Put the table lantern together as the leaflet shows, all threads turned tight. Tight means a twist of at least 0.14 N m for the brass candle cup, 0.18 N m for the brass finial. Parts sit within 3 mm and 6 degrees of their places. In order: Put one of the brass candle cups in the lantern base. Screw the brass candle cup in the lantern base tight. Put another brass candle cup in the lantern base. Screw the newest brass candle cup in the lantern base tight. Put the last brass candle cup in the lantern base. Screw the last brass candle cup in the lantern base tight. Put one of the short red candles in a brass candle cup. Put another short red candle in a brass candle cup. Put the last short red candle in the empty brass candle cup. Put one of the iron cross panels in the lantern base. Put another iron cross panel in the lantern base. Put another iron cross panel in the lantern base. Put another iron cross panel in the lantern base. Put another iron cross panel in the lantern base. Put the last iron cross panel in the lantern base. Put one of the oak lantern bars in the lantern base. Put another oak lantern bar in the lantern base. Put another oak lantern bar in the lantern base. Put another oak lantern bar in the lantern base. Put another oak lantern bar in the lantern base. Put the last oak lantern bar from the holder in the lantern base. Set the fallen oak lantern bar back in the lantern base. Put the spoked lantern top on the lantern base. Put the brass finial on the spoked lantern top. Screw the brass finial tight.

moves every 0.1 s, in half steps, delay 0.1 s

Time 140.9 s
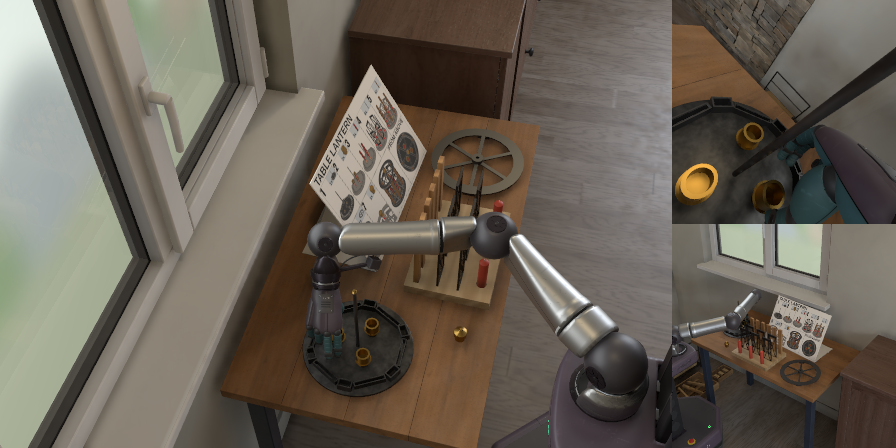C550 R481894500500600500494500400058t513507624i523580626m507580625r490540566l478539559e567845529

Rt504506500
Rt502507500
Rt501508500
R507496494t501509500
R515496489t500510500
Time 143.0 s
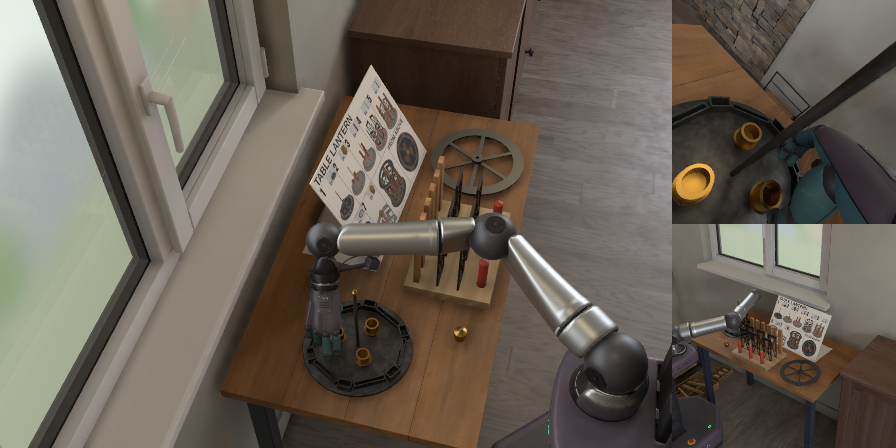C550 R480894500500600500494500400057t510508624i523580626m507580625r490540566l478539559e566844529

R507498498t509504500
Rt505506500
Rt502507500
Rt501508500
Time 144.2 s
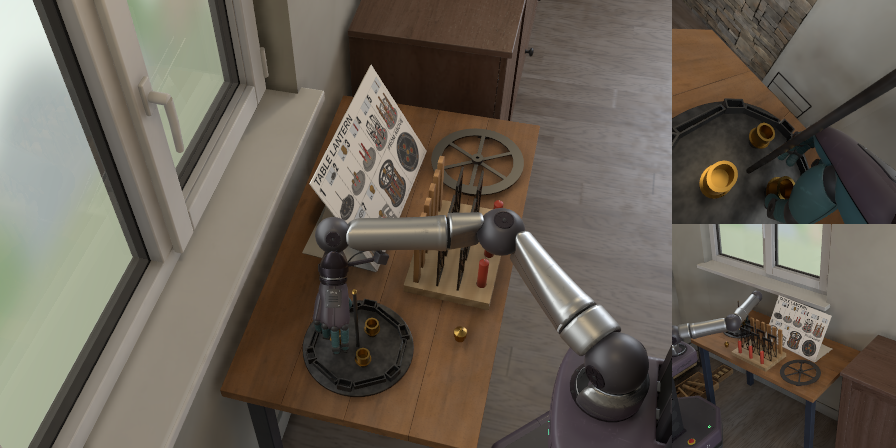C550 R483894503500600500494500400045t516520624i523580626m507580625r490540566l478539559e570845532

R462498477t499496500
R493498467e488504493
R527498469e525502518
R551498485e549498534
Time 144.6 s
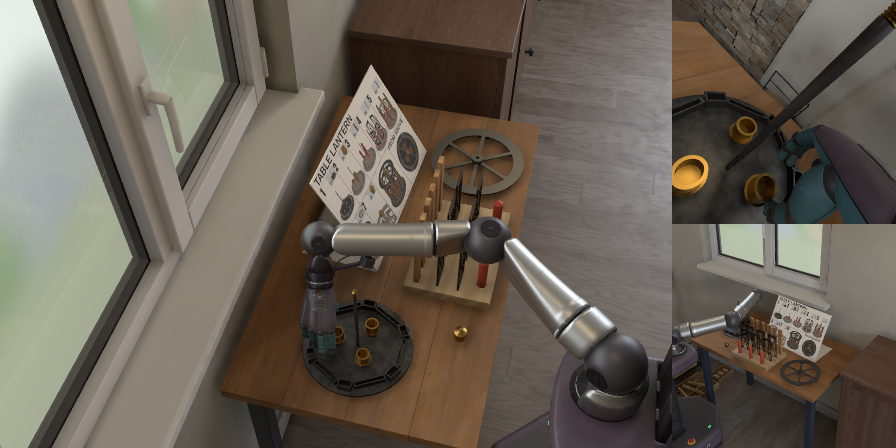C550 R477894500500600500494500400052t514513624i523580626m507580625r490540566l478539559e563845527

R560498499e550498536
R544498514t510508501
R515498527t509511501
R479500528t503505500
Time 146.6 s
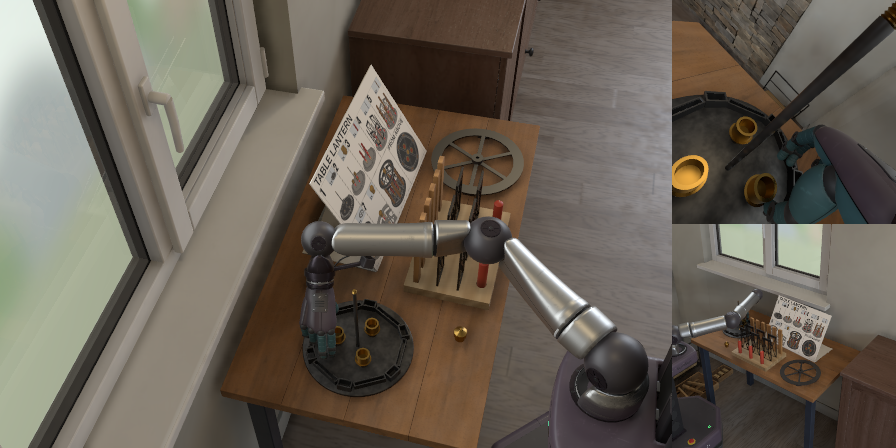C550 R477894500500600500494500400052t514513625i523580626m507580625r490540566l478539559e563845527

R560498499t504503500e550502536
R543498516t510507500
R515498527t509511500
R479500528t503505500
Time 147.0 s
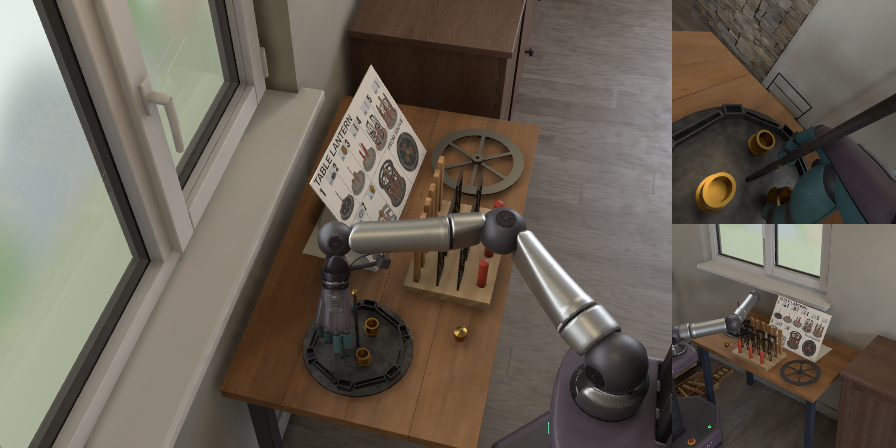C550 R486894501499600500494500400052t516513624i523580626m507580625r490540566l478539559e571845532

R453500516t499500500
R448498495
R460498476
R493498467t499499500
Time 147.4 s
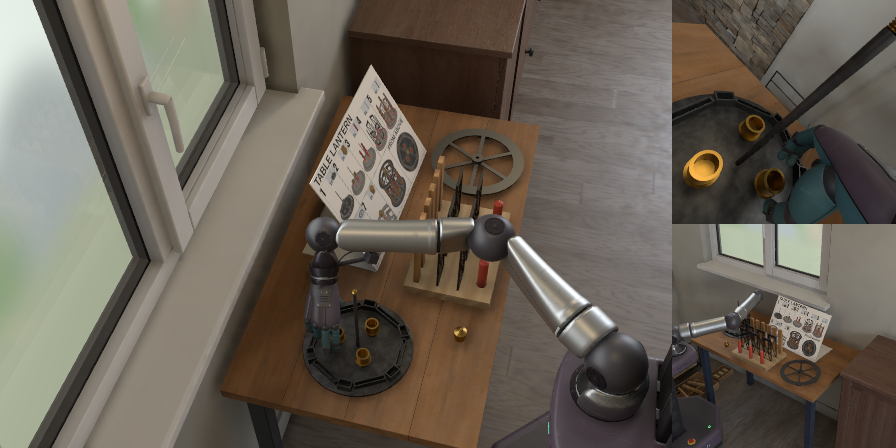C550 R478894503500600500494500400050t516515624i523580626m507580625r490540566l478539559e565845528

R527498469
R551498485e549498534
R560498499e550502536
R543498516t509508501
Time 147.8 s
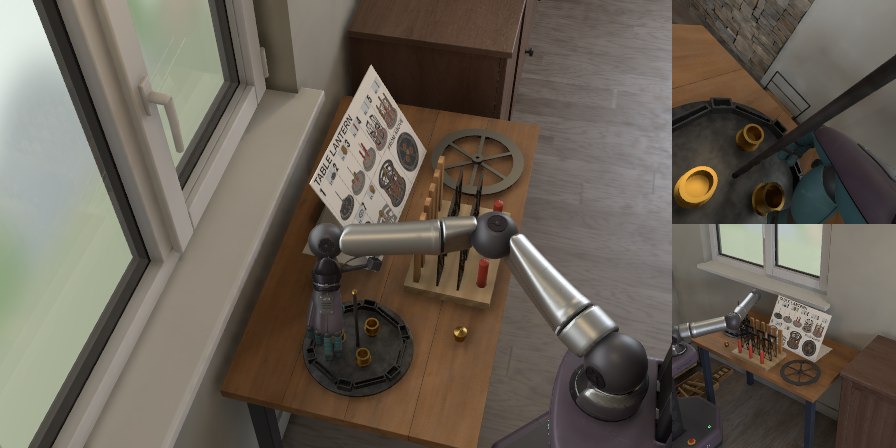C550 R482894499499600500494500400059t508506624i523580626m507580625r490540566l478539559e567845529

R515498527t509511501
R479500528
R453500516t500501500
R448498495t498499500
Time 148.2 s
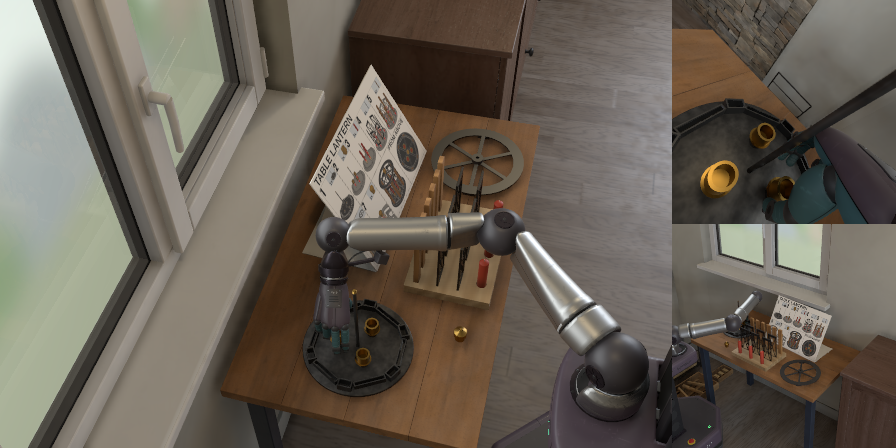C550 R483894503500600500494500400049t517516625i523580626m507580625r490540566l478539559e570845532

R460498476t498498500
R493498467
R527498469
R551498485e549498534
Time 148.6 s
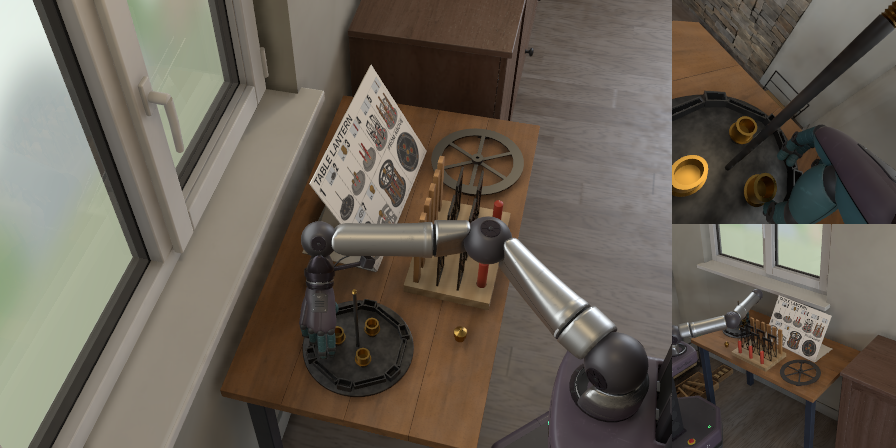C550 R477894500500600500494500400052t514513625i523580626m507580625r490540566l478539559e563845527

R560498499e550502536
R543498516t511507500
R517498528t512511500
R479498528
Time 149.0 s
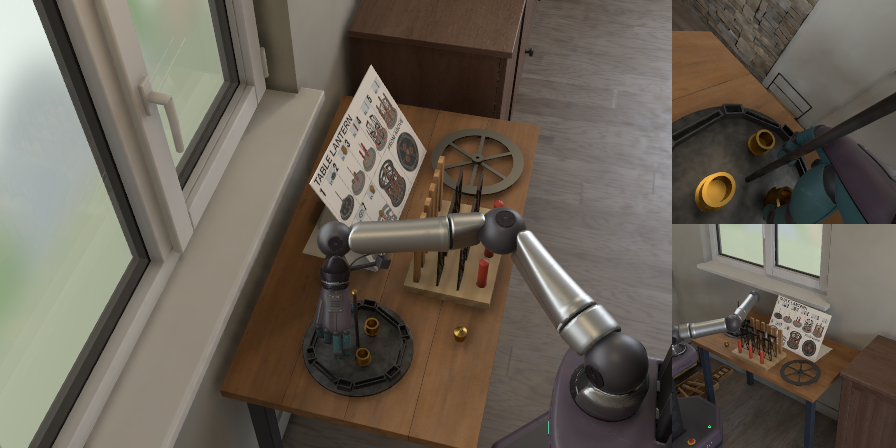C550 R485894501499600500494500400052t515513624i523580626m507580625r490540566l478539559e571845532

R452500518t500501500
R448500495t498498501
R462500477
R495498468
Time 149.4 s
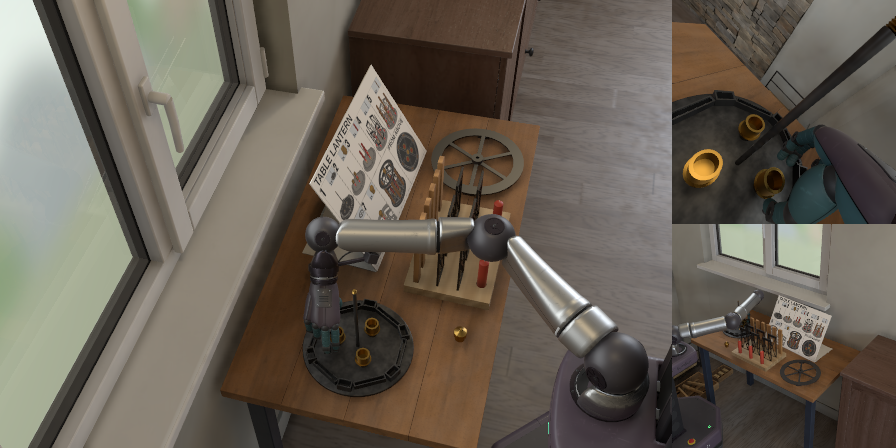C550 R478894503500600500494500400050t516515624i523580626m507580625r490540566l478539559e565845528

R527496469t499500500e523500517
R551498485
R558498499
R533500519t510508500
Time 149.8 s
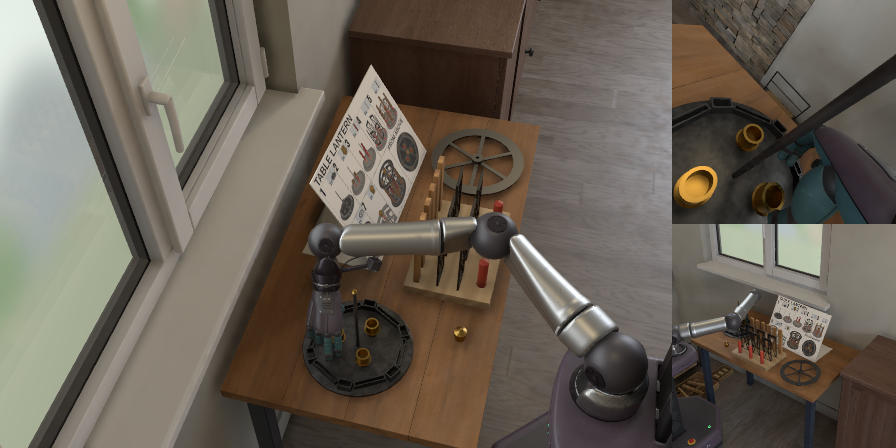C550 R481894499499600500494500400058t505507624i523580626m507580625r490540566l478539559e567845529

R494500532t510511500
R475502533t505507500
R480502520t500501500
Rt498498500
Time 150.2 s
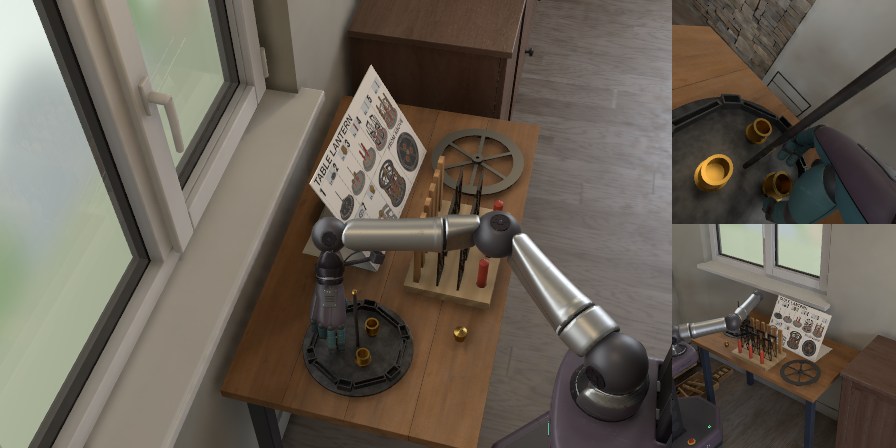C550 R482895504500600500494500400048t518517624i523580626m507580625r490540566l478539559e568845530

hold
hold
R502498501t499503500i500496499m500496500
Rt500505500i500495499m500495500
R502498501500502500500t500505500i500495500m500495500
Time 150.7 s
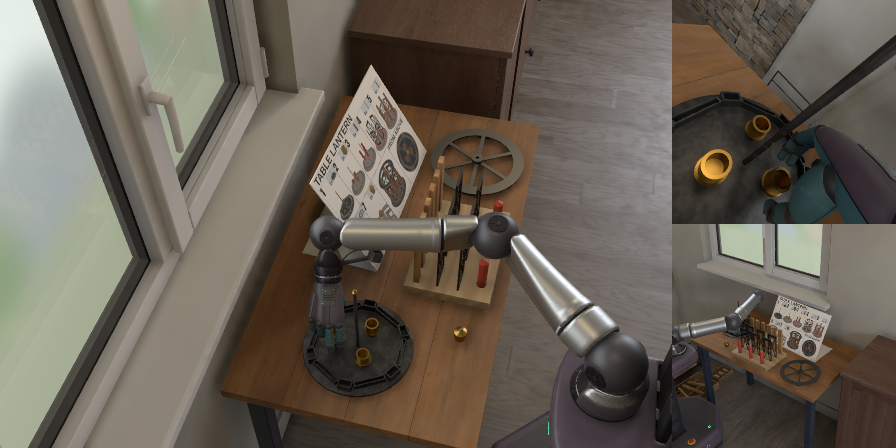C550 R481895504500600500494500400048t515515624i523579626m507579625r490540566l478539559e567845530

R500498500500504500500t500504500i500496500m500495500
R500500500500506500500t500503500i500496500m500495500
Rt500503500i500495500m500495500
Rt500504500i500496500m500495500
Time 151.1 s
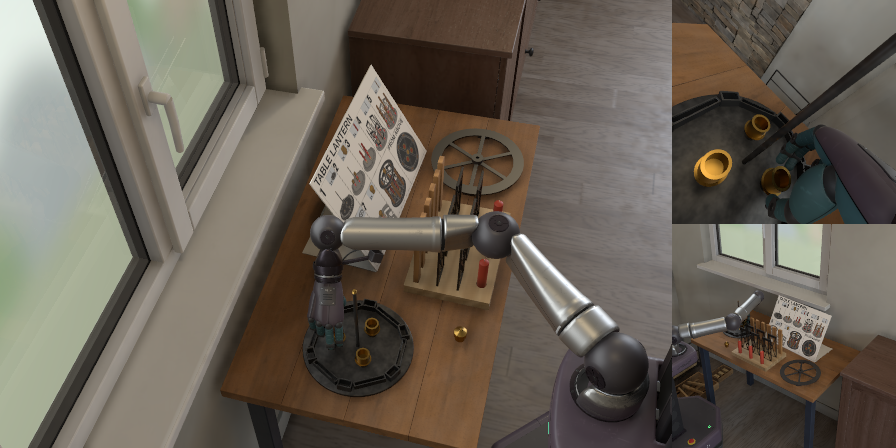C550 R481895505500600500492500400036t515521624i523573625m507572625r490540566l478539559e567845530

R503498499500502500500i500496500m500495500
Rt500504500i500496500m500495500
Rt500504500i500496500m500495500
Rt500504500i500496500m500497500
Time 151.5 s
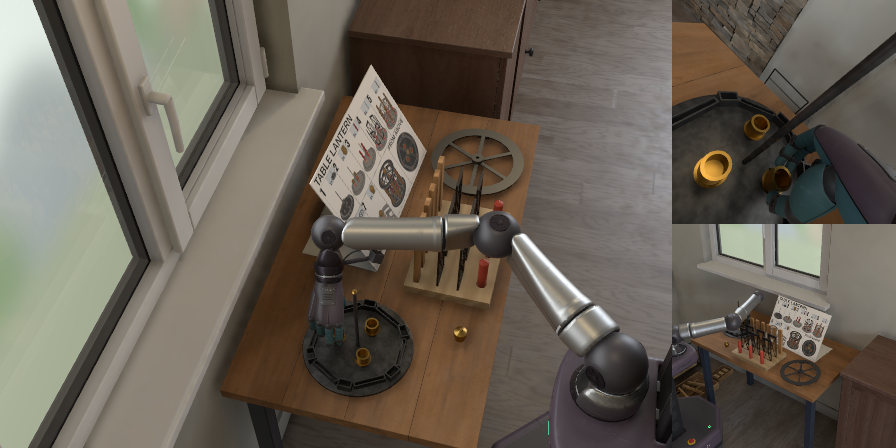C550 R481895505500600500491500400027t515525624i523567625m507566625r490540566l478539559e568845530

Ri500499500m500498499
Rt501511497i499496498m499494497r500500498l501501498
R502498501500502500500t501519494i499492497m499491496r500500497
R503498499500512500500t502521493i499490497m499490496r500500497l501500497
R501498498500524500500m500489496r500500497l501500497
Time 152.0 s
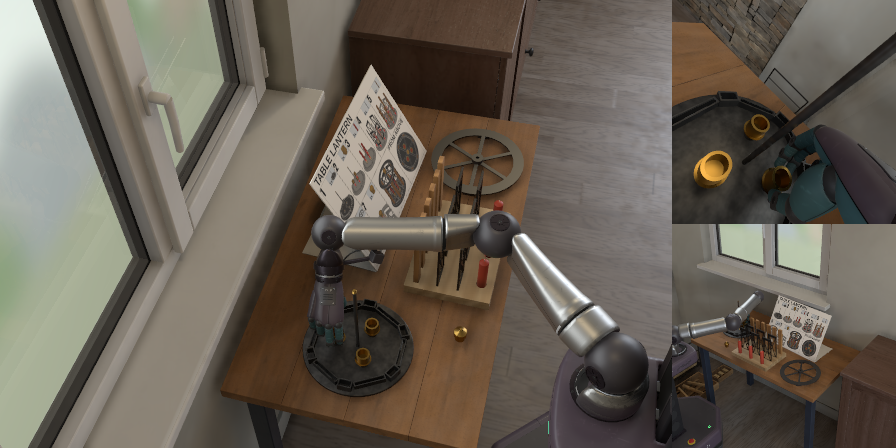C550 R481895505500600500490500401022t515527624i523566625m506564625r490540564l479539558e568845530

R501498498500536500500i499490498r500500497e537498521
R501498498500546500500r500500497l500500498
R500498500502550501500t504520494r500500497l500500498
R500498500502552501500
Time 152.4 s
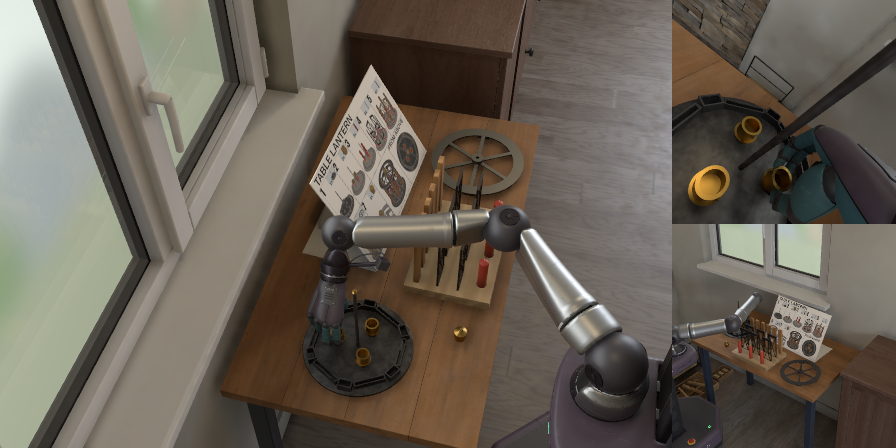C550 R481895505500600500468500405022t512527624i524564625m507564625r490540560l479539554e573844534

R502498501499554502500t507520494r500501497l500501498
R502498501499554502500e547478518
R503498499499554502500t509521494i497491497
R501498498500554500500r500501499l500501499
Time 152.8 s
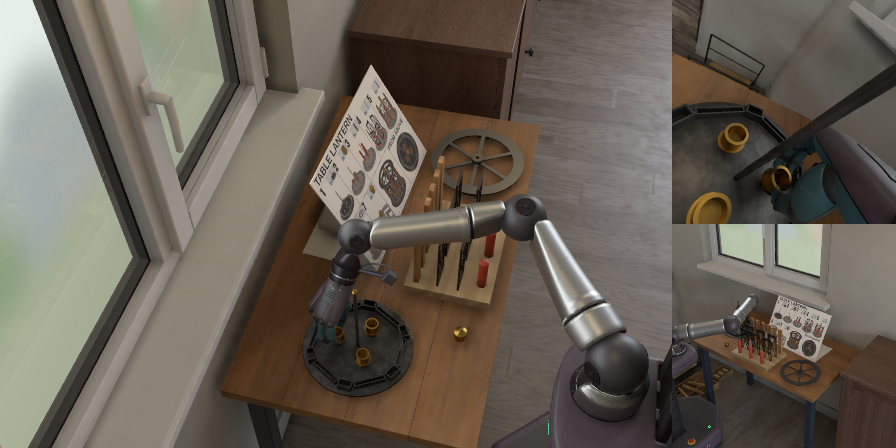C550 R481895505500600500440500420021t511528624i525564625m507563625r490541557l479540552e582840537

R500498500500554500500
R500498500500552500500t511521494r500501499l500501499
R502498501500546500500
R503498497500538500500e516456491
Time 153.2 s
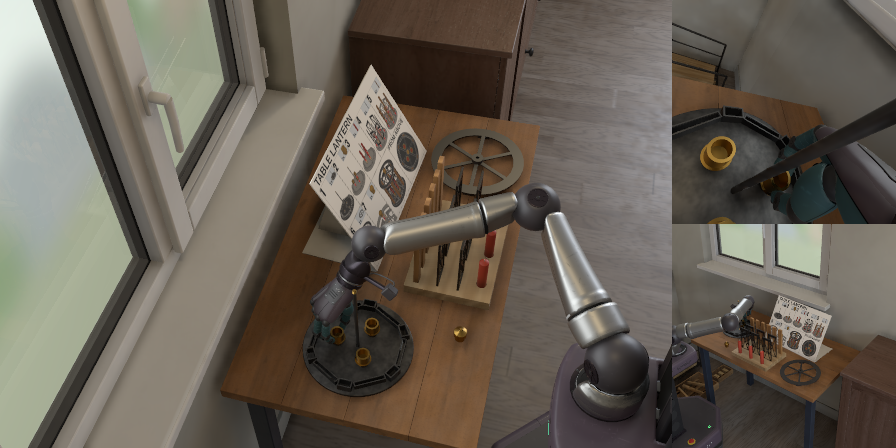C550 R481895505500600500418500443020t512528624i523565625m506562625r490542556l478541551e588833538

R503498497500526500500
Rt512520494i498489497r499501499
hold
Rt514520494
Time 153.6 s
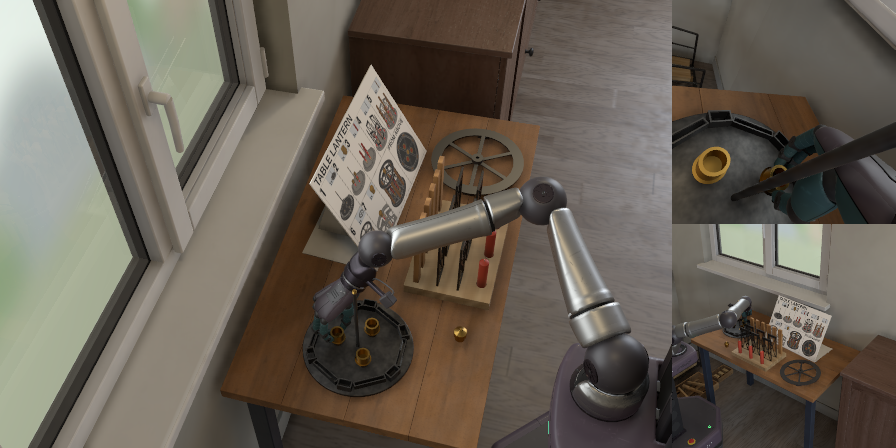C550 R481895506500600500411500455019t511529624i524565625m506561625r490543556l478542551e590827536

hold
Rt511515496i498491497m499494498
Rt504505499i499497499m500498499
Rt500499500i500501500m500501500
Rt500497500i500503500m500503500
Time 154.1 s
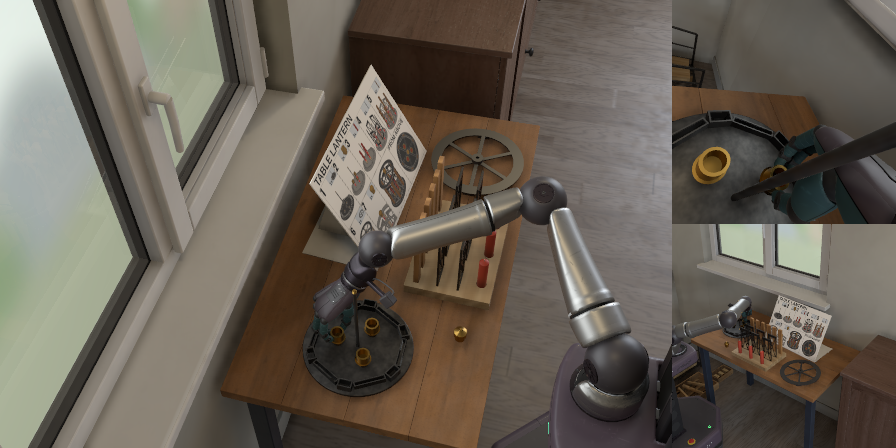C550 R481895506500600500411500455021t510528624i524566625m506562625r490543556l478542551e590827536

Rt501495500i500505500m500505500
Rt503492500i500508500m500511500r500498504l500499504
Rt504494500i500504500r500499503l500499503
Rt503498500m500505500r500498506l501498506
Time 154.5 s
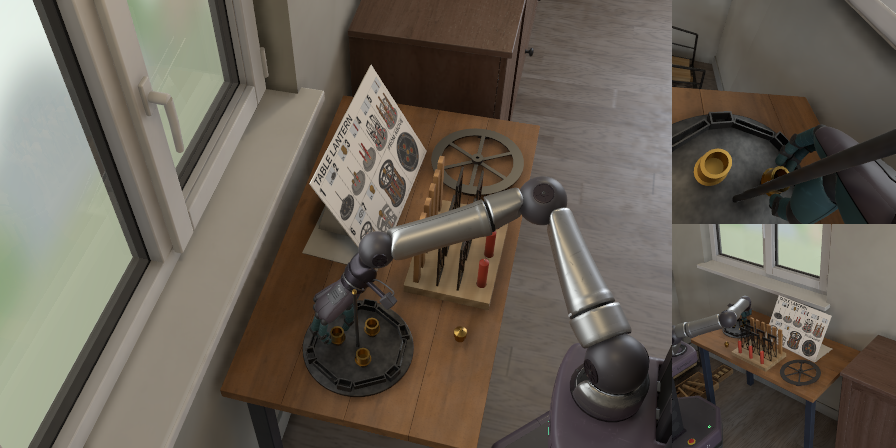C550 R481895505500600500411500455035t512521624i524573625m506571625r490541558l478541553e590827536

R503498499502498501500r500499504l501499503
R503498499502490501500l500500503
R501498496500476500500t501500501r500500502l500500502
R501498498500452500500r500500502
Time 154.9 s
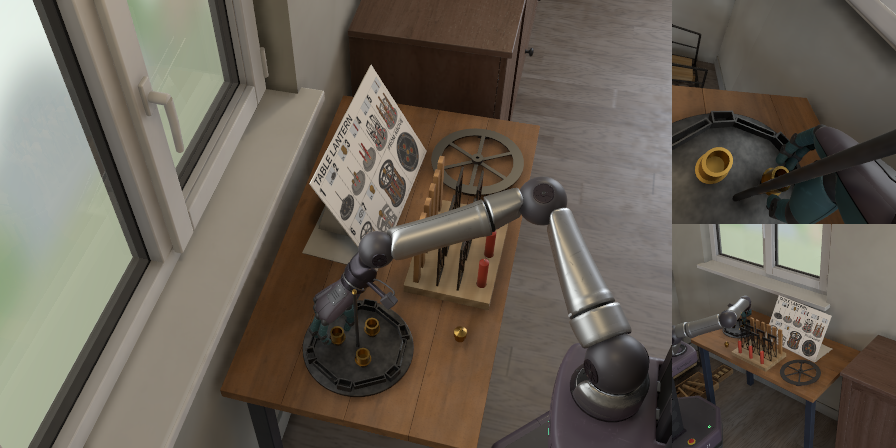C550 R481895505500600501412500452038t514521624i524573625m506573625r490540563l478540557e590827536

R501498496500432500500r500500502
R503500499500434500500r500500502l501500501
R503500499498450499500
R503498499500472500500
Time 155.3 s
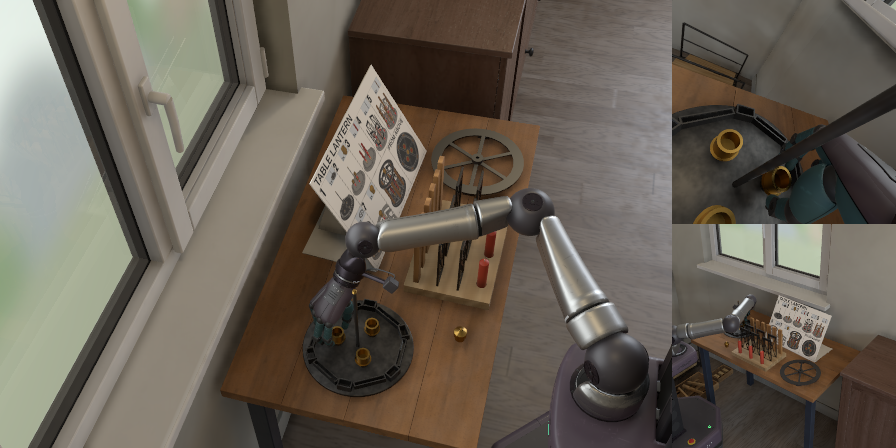C550 R481895505500600500434500425038t515520625i524573625m506573625r490540565l478539559e585837538

R501498498
Re496510500
hold
hold
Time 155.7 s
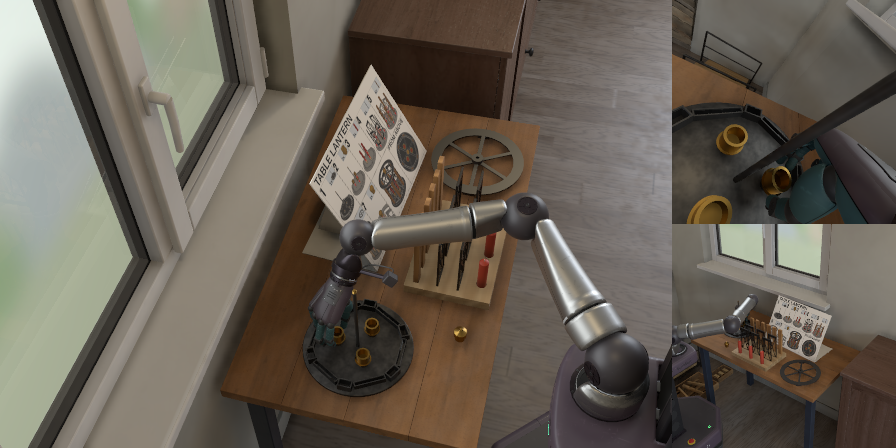C550 R481895505500600500441500419038t515520625i524573625m506573625r490540566l479539559e582840537

hold
R503498499t500506500i500495500m500496500
hold
Rt500506500i500495500m500496500
Rt500505500i500495500m500496500
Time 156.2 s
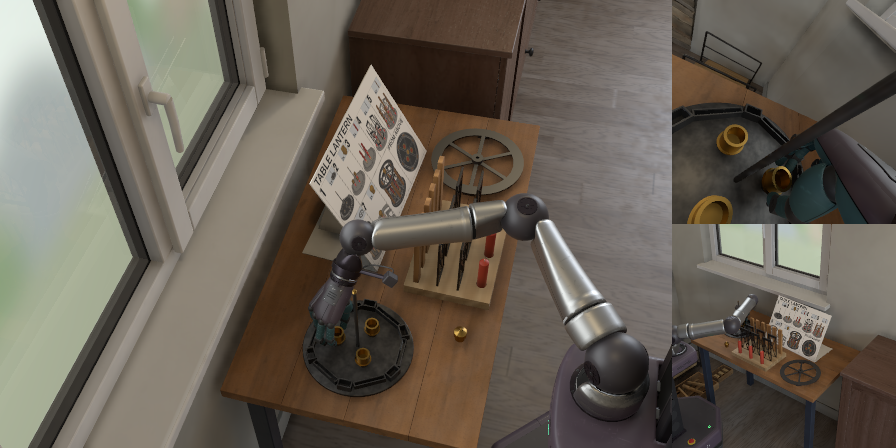C550 R481895505500600500441500419030t515525625i524569625m506570625r490540566l479539559e583840538

Rt500500499i500495500m500496500
Ri500495500m500496500
Ri500500499m500496500
Rm500495500
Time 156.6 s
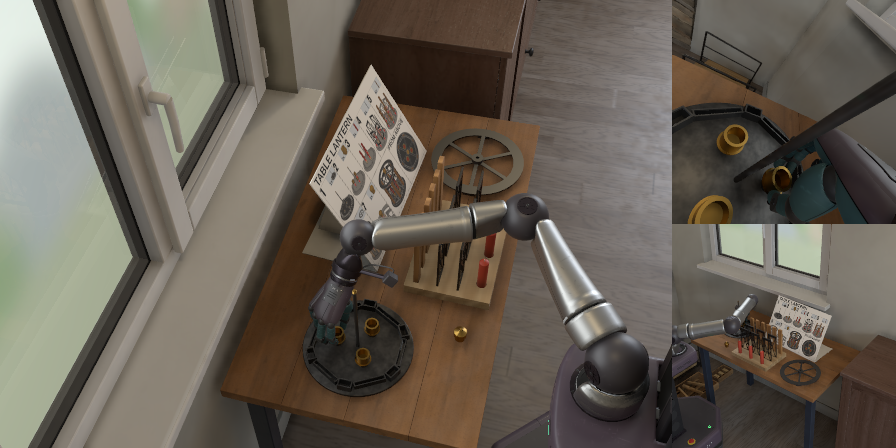C550 R481895505500600500441500419026t515525624i524565626m506566625r490540566l479539559e583840538

Rt501505499i499496499m500499499
R503498499500502500500t501515497i499490499m500495498r500500498l500500498
R503498499500510500500t502520495i499488497m500492496r500500497
R503498499500520500500r500500497l501500497
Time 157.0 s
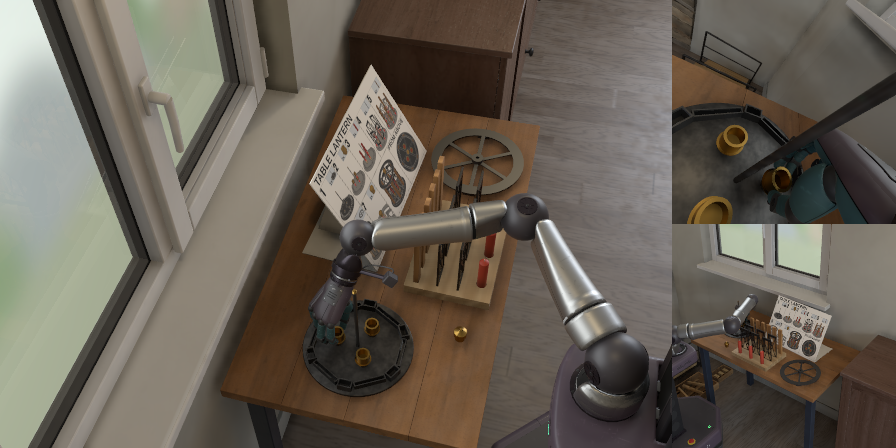C550 R481895505500600500441500420023t515526624i524564625m506564625r490540565l479539559e583840538

R503498499500532500500t502519495i498489497m500491497r500500497
R503498499500542500500r500500497l501501498
R500498500500546500500l500500498
R500498500500548500500t506521493i498488496m499489495r500501497l500500498
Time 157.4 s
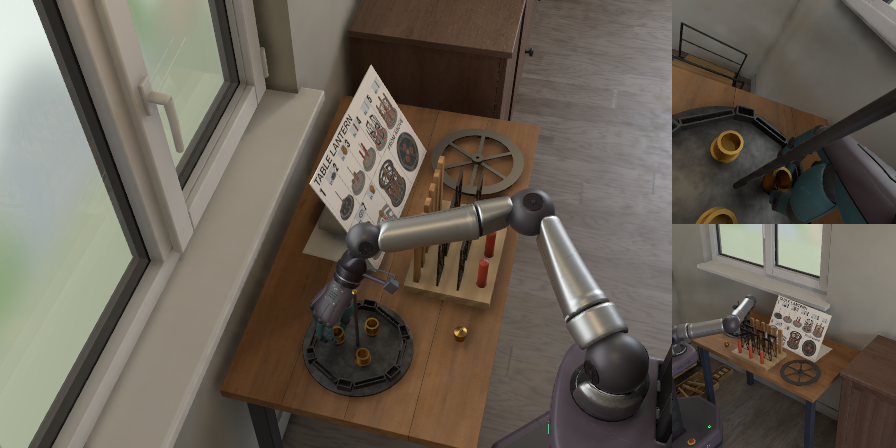C550 R481895504500600500428500430022t512527624i524563626m507564625r490540561l479540556e586836538

R500498500499542502500t508524493i497487496m499488495l500500498
R500498500499536502500t510526491i497487495m499486494r500501497l500501498e514464492
Rt512527491l500501498
R499498502r500501498
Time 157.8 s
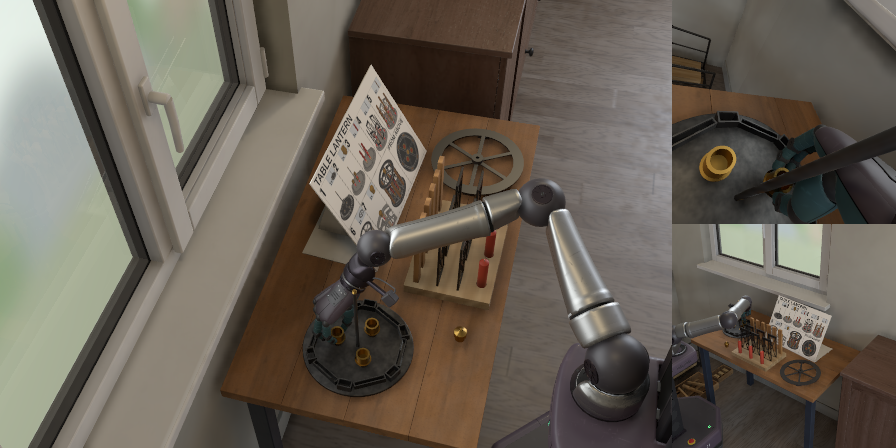C550 R481895504500600500413500451020t509527624i525561625m507564625r490541558l478540553e589828537

R499498502502504501500t513527491l500501499
hold
Rt514527490i496487495r500502499
Rt511521494i497490497m499490496r500501500
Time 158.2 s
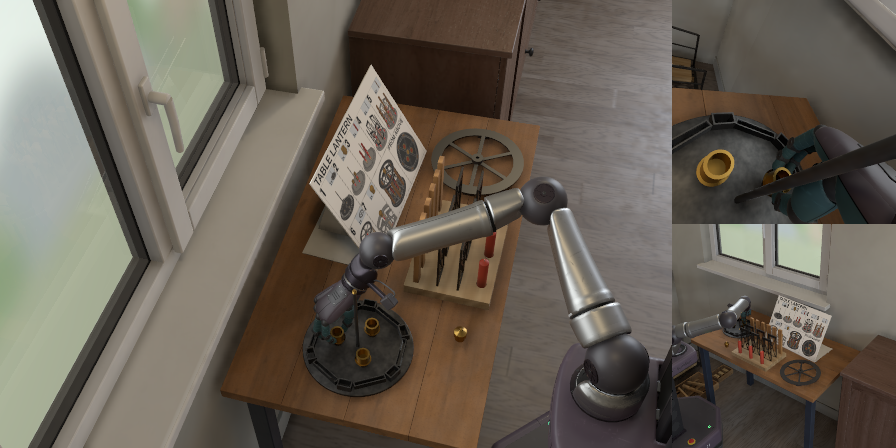C550 R481895504500600500411500455020t510527624i525561625m507564625r490542556l478542551e590827536

Rt504507499i499496499m499496499
Rt500499500i500501500m500501500r500499500
Rt500497500i500503500m500503500r500499500
Rt500495500i500505500m501505500
Rt503489500i500514499m500512500r500499504l501498503
Rt504492500i499513499m500509500l500499503
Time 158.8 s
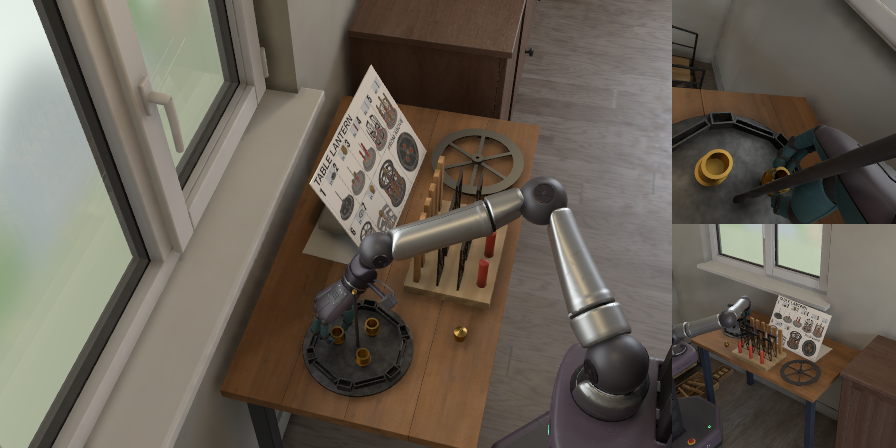C550 R481895505500600500411500455028t510524624i525566626m507568625r490542556l478542551e590827536

Rt504496500i499508500m499505500r500499507l500498505
Ri499501500l500499503
Rr500500504l500500503
R503498499t501501500l501500502
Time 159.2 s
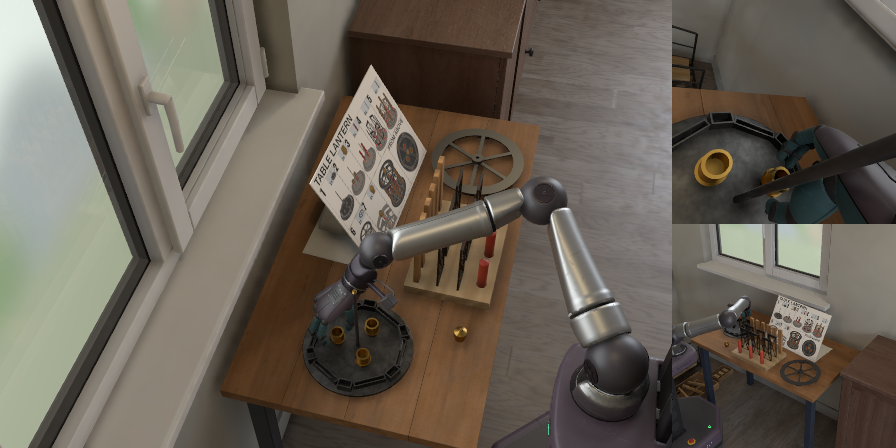C550 R481895505500600500411500455045t514516624i524577625m506576625r490540563l478539556e590827536

R503488499r500500502
R502474505500504500500l500500501
R508446531500516500500l500500501
R517424562500534500500l500500501
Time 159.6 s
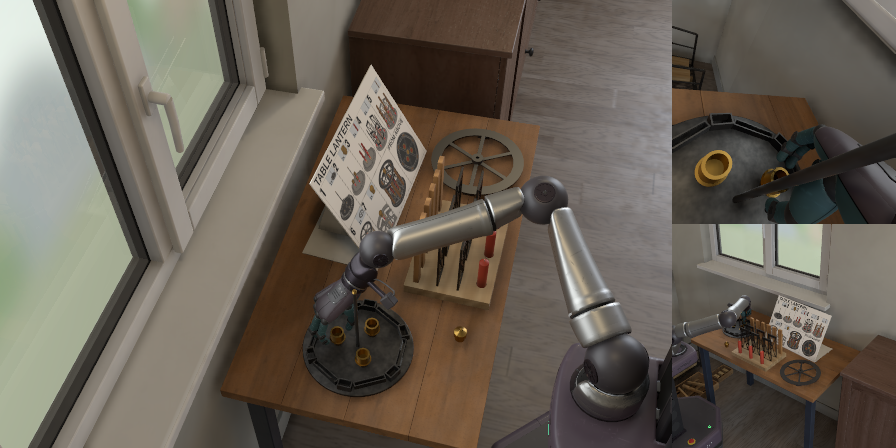C550 R481893505500600500410500456044t515517624i524577625m506576625r490540566l479539558e590826536

R540424592500554500500
R565442600500570500500e584400465
R599468576500580500500e596378440
R620484544500578500500
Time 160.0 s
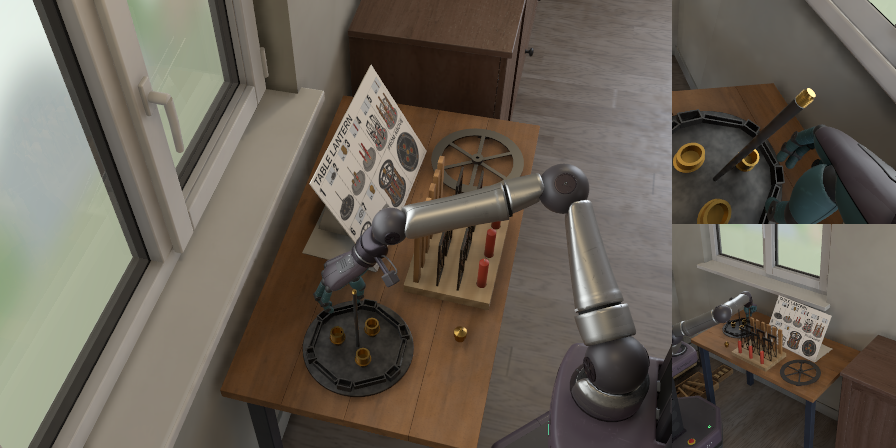C550 R487881518500600500402500482044t515517624i524577625m506576625r490540566l479539559e600812533

R608496513500562500500
R580500498500542500500
R543502495
hold
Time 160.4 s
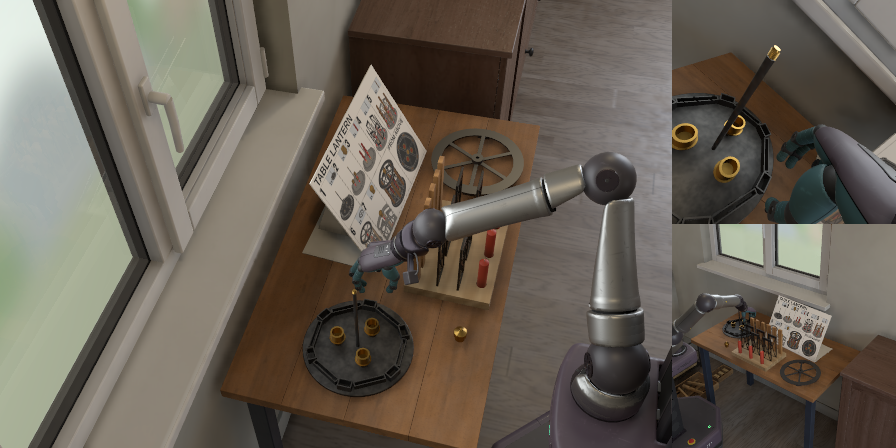C550 R505880524499600500402499522044t515517624i524577625m506576625r490540566l479539559e613792518

R504498500498502499500
hold
R501498498
hold
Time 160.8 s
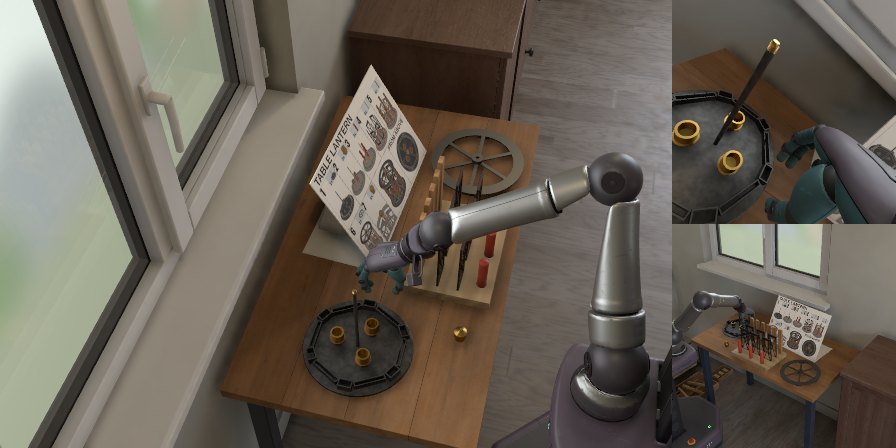C550 R507880523500600500403500525044t515517624i524577625m506576625r490540566l479539559e614790516

R501488498e498488499
R501474498e498474499
R500460500e498460499
R503462499e498460499
